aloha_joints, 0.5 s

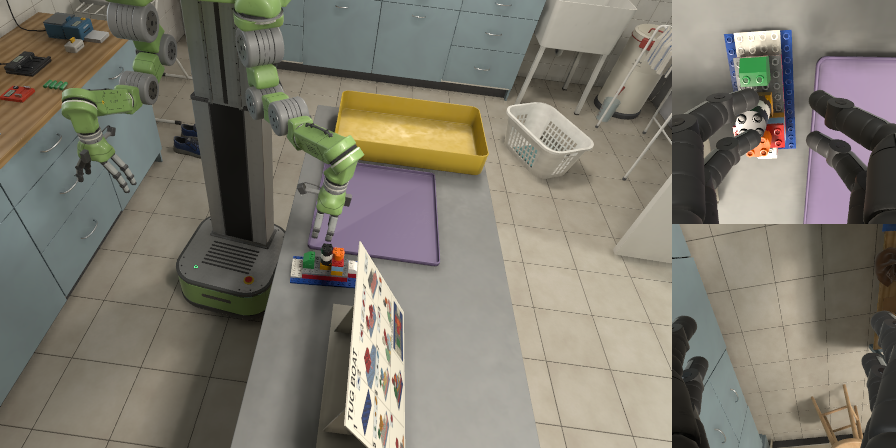R joints -5 -38 96 59 109 160 24, 428 -166 107, 0 0 -100, 0 100 0, 126, tips 18 -74 147, 18 74 147, -18 74 147, -18 -74 147. L joints 43 12 82 18 70 -151 29, 458 507 146, 4 -12 -99, -99 -12 -2, 37, tips 18 26 147, 18 -27 147, -18 -27 147, -18 27 147. Torso joints 736. Base. Camera 1301 673 1044, -69 -11 -71, -24 97 8
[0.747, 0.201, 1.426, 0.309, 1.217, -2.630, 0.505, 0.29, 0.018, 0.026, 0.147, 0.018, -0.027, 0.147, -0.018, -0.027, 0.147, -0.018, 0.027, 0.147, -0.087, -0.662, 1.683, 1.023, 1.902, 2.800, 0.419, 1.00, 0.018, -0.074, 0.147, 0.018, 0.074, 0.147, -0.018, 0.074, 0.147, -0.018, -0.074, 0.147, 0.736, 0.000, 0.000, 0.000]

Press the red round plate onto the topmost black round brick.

[0.875, -0.379, 1.634, 0.789, 1.243, -2.793, 0.178, 0.18, 0.018, 0.021, 0.146, 0.018, -0.019, 0.146, -0.018, -0.019, 0.146, -0.018, 0.020, 0.146, -0.088, -0.659, 1.680, 1.019, 1.914, 2.787, 0.432, 1.00, 0.018, -0.074, 0.147, 0.018, 0.074, 0.147, -0.018, 0.074, 0.147, -0.018, -0.074, 0.147, 0.737, 0.000, 0.000, 0.000]
